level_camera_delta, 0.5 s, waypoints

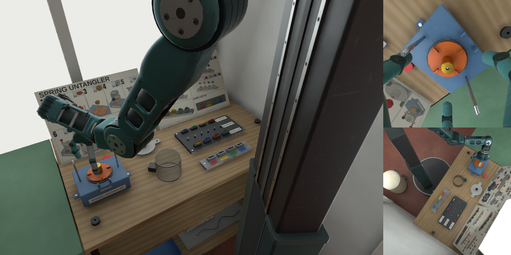R -328 618 652, 0 100 0, -67 0 -75, 113, tips 0 -65 153, 56 32 153, -56 32 153. Base. Camera 759, 0 60 80, 100 0 0

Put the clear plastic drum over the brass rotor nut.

R559438517500496500501t500501500i499500500m501500500 B500500500
